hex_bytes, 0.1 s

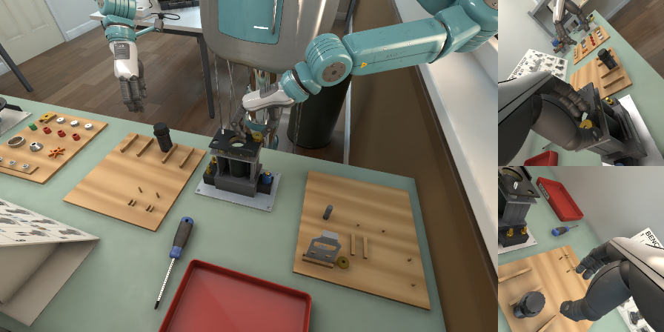R -281 364 561, 0 100 -1, 10 -1 -99, 50, tips 15 14 124, 21 80 126, 4 79 125. L 15 378 452, -12 99 0, 99 12 -2, 34, tips 20 -23 124, 21 -72 125, 4 -72 126. Base. Camera 567, 0 74 67, 100 -1 0

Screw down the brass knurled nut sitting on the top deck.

8008008008008008007978008008008008008008008008007F481881C7497FA7FE9347F480D7FD800800800800800800800800800
